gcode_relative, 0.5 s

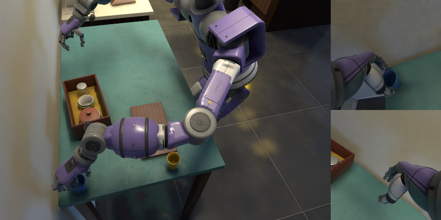R 568 -297 152, 0 0 -100, 100 0 0, 51, tips 15 13 124, 24 80 125, 6 80 125, -10 40 66. L 672 328 69, 0 0 -100, -98 -18 0, 67, tips 15 -5 124, 24 -88 125, 7 -88 125, -10 -40 66. Base. Camera 537 707 820, -26 -57 -77, -93 37 4

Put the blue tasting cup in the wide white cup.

T1 G91 G1 X0.0 Y0.0 Z0.0 A0.0 B0.0 C0.0 S50.9
T2 G91 G1 X0.3 Y0.1 Z-9.3 A0.0 B0.0 C0.0 S65.9
T2 M100 (thumb) 0.0 -2.0 0.0
T2 M100 (index) 0.0 1.6 0.0
T2 M100 (middle) 0.0 1.6 0.0
